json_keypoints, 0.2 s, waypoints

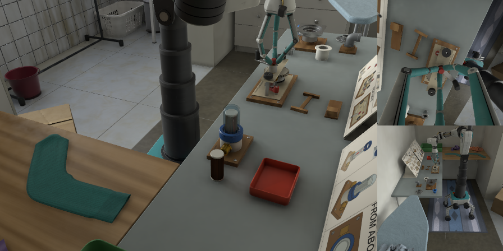R 387 -119 933, 0 0 -100, -96 27 0, 11, tips 0 -10 197, 13 7 198, -10 4 198. Base. Camera 543 -1125 1377, -34 76 -56, 92 38 -5
{"arm": {"points": [387.0, -119.4, 1052.7, 402.0, -123.3, 932.7, 372.2, -115.0, 932.7], "thumb": [0.0, -10.2, 197.2], "index": [13.0, 6.9, 198.2], "middle": [-9.9, 4.4, 198.1]}, "base": [0.0, 0.0, 0.000]}

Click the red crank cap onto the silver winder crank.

{"arm": {"points": [386.6, -119.0, 1046.7, 403.1, -123.4, 926.7, 370.2, -114.2, 926.7], "thumb": [0.0, 6.9, 190.6], "index": [-13.8, -8.9, 186.1], "middle": [15.5, -8.8, 186.5]}, "base": [-0.1, 0.0, 0.000]}
